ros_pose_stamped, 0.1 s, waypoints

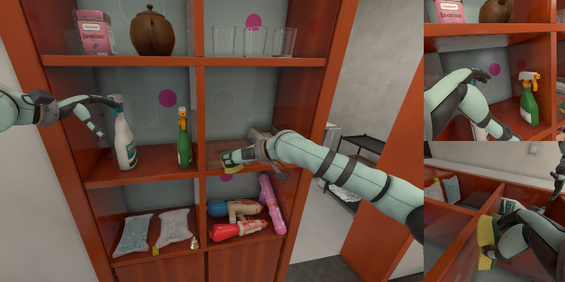R 606 -189 1257, 80 4 -60, 0 100 7, 25, tips 12 23 104, 18 65 105, 3 56 104. L 580 157 1428, 27 -72 -64, -91 2 -41, 81, tips 13 22 96, 18 -101 98, 4 -101 98. Head -10 22. Camera 94 -17 1558, 90 -17 -39, -18 -98 0
right_pose: {position: {x: 0.6056, y: -0.1886, z: 1.2567}, orientation: {x: 0.017, y: 0.893, z: 0.030, w: 0.448}}
right_gripper: {position: 0.0249}
right_thumb: {thumb_x: 0.0120, thumb_y: 0.0229, thumb_z: 0.1039}
right_index: {index_x: 0.0180, index_y: 0.0646, index_z: 0.1052}
right_middle: {middle_x: 0.0034, middle_y: 0.0561, middle_z: 0.1043}
left_pose: {position: {x: 0.5797, y: 0.1569, z: 1.4281}, orientation: {x: 0.573, y: -0.702, z: 0.400, w: 0.134}}
left_gripper: {position: 0.0806}
left_thumb: {thumb_x: 0.0131, thumb_y: 0.0222, thumb_z: 0.0964}
left_index: {index_x: 0.0178, index_y: -0.1006, index_z: 0.0975}
left_middle: {middle_x: 0.0036, middle_y: -0.1010, middle_z: 0.0982}
head: {pan: -0.183, tilt: 0.385}

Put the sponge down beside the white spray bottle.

right_pose: {position: {x: 0.5679, y: -0.1509, z: 1.2572}, orientation: {x: 0.016, y: 0.894, z: 0.031, w: 0.447}}
right_gripper: {position: 0.0102}
right_thumb: {thumb_x: 0.0132, thumb_y: 0.0334, thumb_z: 0.1010}
right_index: {index_x: 0.0180, index_y: 0.0572, index_z: 0.1041}
right_middle: {middle_x: 0.0035, middle_y: 0.0541, middle_z: 0.1037}
left_pose: {position: {x: 0.5790, y: 0.1570, z: 1.4279}, orientation: {x: 0.572, y: -0.703, z: 0.400, w: 0.137}}
left_gripper: {position: 0.0799}
left_thumb: {thumb_x: 0.0126, thumb_y: 0.0232, thumb_z: 0.0956}
left_index: {index_x: 0.0179, index_y: -0.1006, index_z: 0.0977}
left_middle: {middle_x: 0.0033, middle_y: -0.1018, middle_z: 0.0978}
head: {pan: -0.183, tilt: 0.383}
